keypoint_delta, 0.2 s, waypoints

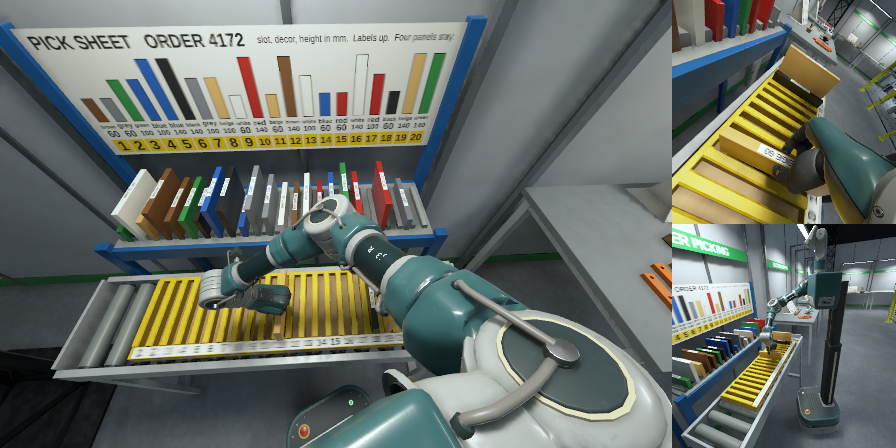R -165 719 266, 0 99 13, 100 -1 5, 4, tips 16 33 124, 16 59 125, 7 45 63, -10 43 56, -22 42 51. Base. Head -26 52. Camera 1579, 0 79 61, 100 0 0

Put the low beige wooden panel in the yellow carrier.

R499511504505501500496501500t505536482i508464479m500500500r500500500l501499501 B500500500 E501499
